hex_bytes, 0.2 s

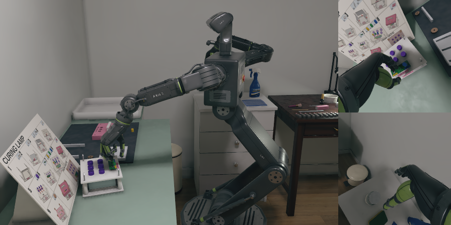R 284 402 2287, -1 100 2, -48 -2 88, 96, tips 15 -12 123, 21 106 124, 4 106 125, -13 107 122, -28 104 102. L -217 549 1148, 18 98 6, 95 -19 26, 25, tips 15 -26 124, 23 -66 125, 7 -67 125, -10 -40 66, -21 -39 59. Base. Camera 661, -1 31 95, 100 2 0

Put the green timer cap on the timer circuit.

7F48088078008008000008008008008008008008008008008008008008008008007FC7F88717F47F87FFBB8800800800800800800800800800800800800800800800800800800
